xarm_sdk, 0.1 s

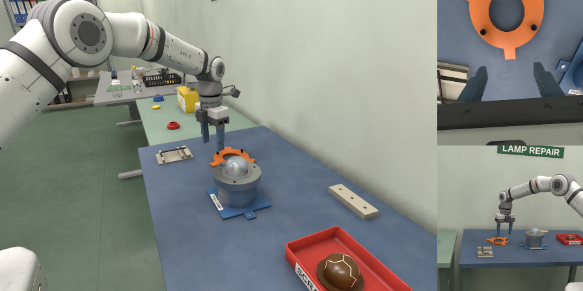R 624 387 84, -1 0 -100, 28 -96 0, 66. Camera 385 -311 419, 31 85 -42, 93 -36 -4
arm.set_servo_cartesian([624.0, 387.4, 83.9, -179.9, 0.5, 16.0])
arm.set_gripper_position(510)

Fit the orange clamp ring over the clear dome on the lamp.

arm.set_servo_cartesian([624.1, 387.5, 69.6, -179.9, 0.5, 16.0])
arm.set_gripper_position(263)
